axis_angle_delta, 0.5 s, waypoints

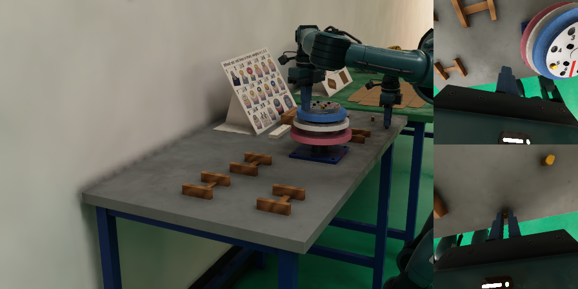R 307 -378 25, 1 0 -100, -1 -100 0, 11. L 443 150 201, 0 1 -100, -42 -91 -1, 0. Base. Camera -110 1698 620, 46 -83 -31, -88 -48 -3

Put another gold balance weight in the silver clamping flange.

right position: 0.5 1.2 2.8; rotation: 0.00 0.02 1.00 2.0; gripper: 0.0
